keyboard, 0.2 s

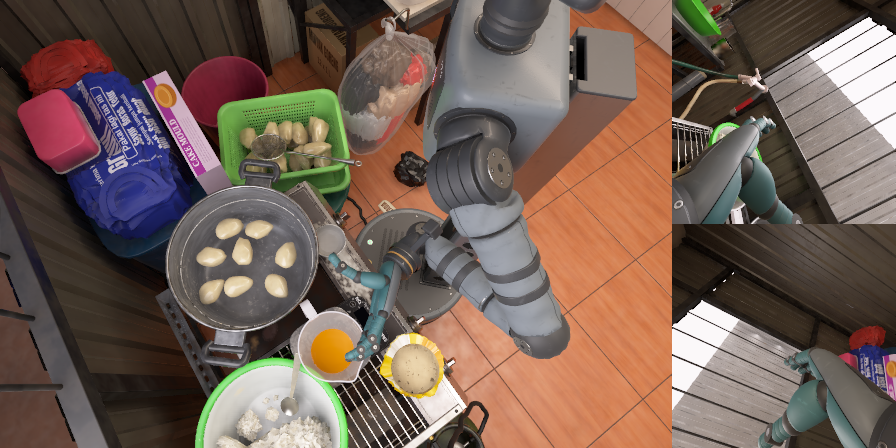R -172 410 599, -65 -15 -74, -76 10 65, 96, tips 15 -12 123, 21 106 124, 4 106 125, -13 107 122, -28 104 102. L -6 708 120, -97 -19 -18, -18 0 98, 96, tips 15 36 106, 21 -130 107, 4 -130 108, -13 -131 104, -31 -125 84. Camera 1750, -1 94 35, 100 1 0

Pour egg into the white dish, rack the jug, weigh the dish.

L> d6 f10 s5 l2 thumb 0 -4 3 index 0 3 3 middle 0 3 3 ring 0 3 3 little 0 1 1
